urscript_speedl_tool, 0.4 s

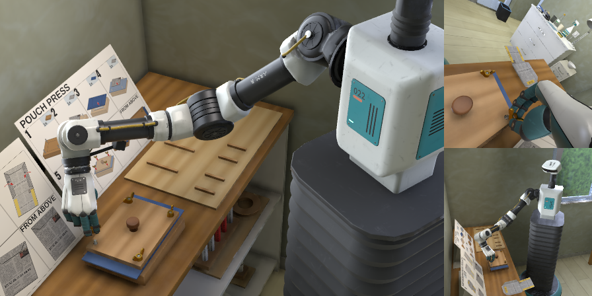R -321 1110 1065, 0 100 0, 16 0 -99, 7, tips 15 34 124, 24 56 125, 6 55 125, -10 43 56, -22 42 51. Base. Camera 2001, -1 63 77, 100 1 0

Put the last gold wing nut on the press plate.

speedl(in_tool([0.005, 0.003, 0.003, 0.00, 0.01, -0.02]), a=5)
rq_move(255)
set_thumb([0.000, 0.000, 0.000])
set_index([0.000, 0.000, 0.000])
set_middle([0.000, 0.000, 0.000])
set_ring([0.000, 0.000, 0.000])
set_little([0.000, 0.000, 0.000])
set_base([0.000, 0.000, 0.000])
